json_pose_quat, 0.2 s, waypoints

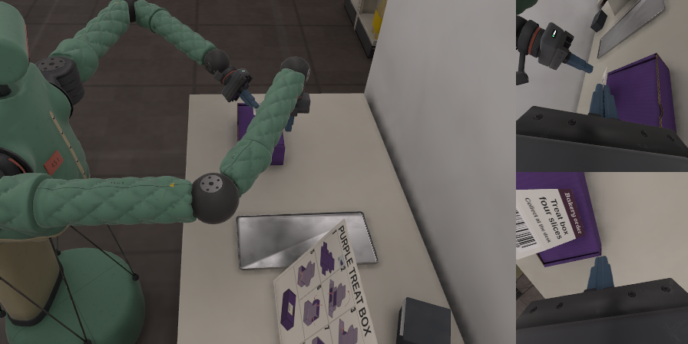R 798 251 157, 0 0 -100, 99 11 0, 0. L 683 332 171, 68 -64 -35, -49 -5 -87, 0. Base. Camera 727 -914 1103, -1 71 -71, 100 6 5
{"right": {"position": [0.798, 0.251, 0.157], "rotation": [0.000, 0.668, 0.744, 0.000], "gripper": 0.000}, "left": {"position": [0.683, 0.332, 0.171], "rotation": [0.121, -0.463, 0.679, -0.557], "gripper": 0.000}, "base": [0.000, 0.000, 0.000]}

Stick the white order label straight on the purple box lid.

{"left": {"position": [0.678, 0.331, 0.151], "rotation": [0.122, -0.466, 0.677, -0.557]}}
